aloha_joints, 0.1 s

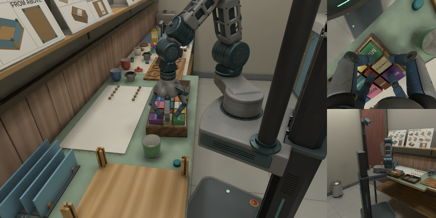R joints 50 -108 8 132 1 39 29, 321 113 97, 2 0 -100, 88 48 1, 54, tips 0 -36 157, 38 0 158, 0 36 157, -38 0 158. Torso joints 592. Base. Camera -85 760 600, 47 -70 -54, -84 -54 -2
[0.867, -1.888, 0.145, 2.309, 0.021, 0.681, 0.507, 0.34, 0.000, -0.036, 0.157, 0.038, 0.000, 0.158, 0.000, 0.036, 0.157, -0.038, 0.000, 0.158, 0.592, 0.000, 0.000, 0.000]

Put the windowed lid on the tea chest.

[0.896, -1.852, 0.097, 2.321, 0.020, 0.715, 0.406, 0.28, 0.000, -0.034, 0.157, 0.035, 0.000, 0.158, 0.000, 0.035, 0.157, -0.035, 0.000, 0.157, 0.592, 0.000, 0.000, 0.000]
